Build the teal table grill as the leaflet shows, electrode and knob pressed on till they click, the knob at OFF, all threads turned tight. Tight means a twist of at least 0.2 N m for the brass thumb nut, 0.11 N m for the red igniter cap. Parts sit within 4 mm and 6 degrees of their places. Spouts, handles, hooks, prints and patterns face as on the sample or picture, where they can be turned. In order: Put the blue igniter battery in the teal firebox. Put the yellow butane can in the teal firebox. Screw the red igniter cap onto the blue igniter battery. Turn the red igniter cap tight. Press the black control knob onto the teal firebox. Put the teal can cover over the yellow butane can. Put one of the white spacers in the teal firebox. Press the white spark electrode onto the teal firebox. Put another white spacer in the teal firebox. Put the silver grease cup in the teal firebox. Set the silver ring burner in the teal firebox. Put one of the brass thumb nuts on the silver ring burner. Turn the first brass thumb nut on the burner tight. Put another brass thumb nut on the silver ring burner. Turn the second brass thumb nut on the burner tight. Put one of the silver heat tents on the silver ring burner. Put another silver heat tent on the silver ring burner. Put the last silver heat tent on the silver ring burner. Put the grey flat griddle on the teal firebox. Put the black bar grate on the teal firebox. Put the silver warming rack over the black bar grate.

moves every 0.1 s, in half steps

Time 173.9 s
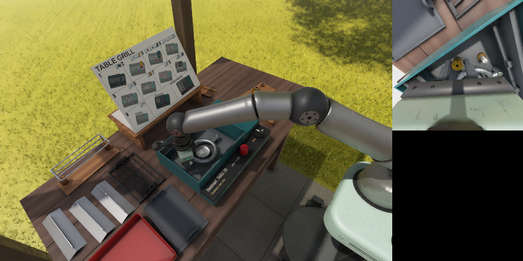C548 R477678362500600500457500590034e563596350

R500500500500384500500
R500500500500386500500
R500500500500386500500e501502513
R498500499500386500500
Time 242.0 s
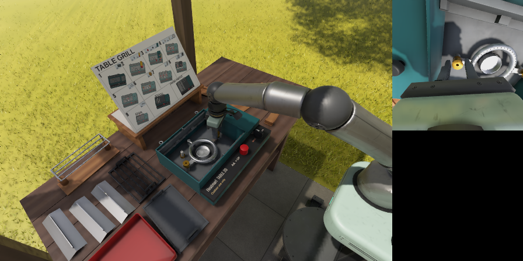C548 R510677400499600500457499410034e567586337

R489438504
R481428507501492498500
R483442508499466497500
R488468503498438495500e501502518
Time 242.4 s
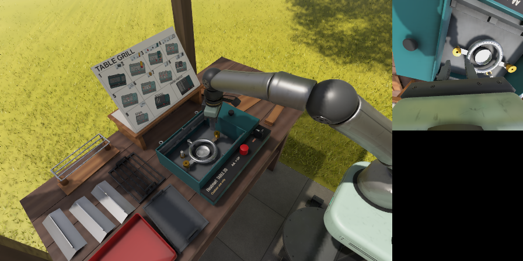C548 R507664401501600500474500403034e569583339

R489484506499424493500e496508518
R489488504501420494500
R490486507500420496500
R489486506501422494500
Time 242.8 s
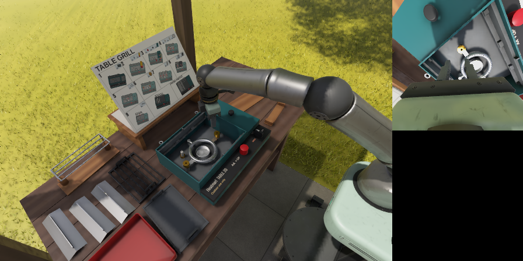C548 R505661402505600502534500406034e569584343

R486486507502422495500
R487486505504422495491
R486486507503422497500
R483488508503422497500
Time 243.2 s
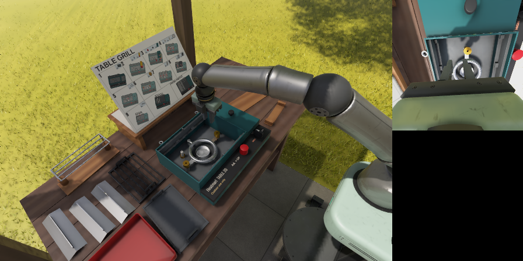C548 R501658404506600508581500441025e570584346

R482488510506422496500
R481486507507422499500
R481486507505424498500
R481486509505430498500
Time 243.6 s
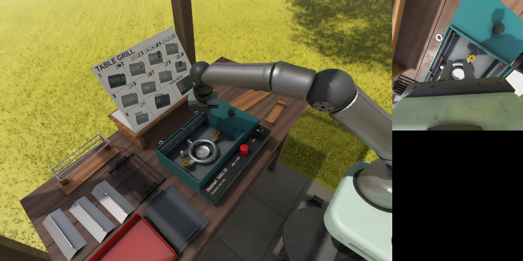C548 R498655406501599515600500495025e571582348

R480488506504440500500
R482488505504454502500
R484490506502472501500
R485494504500488500500
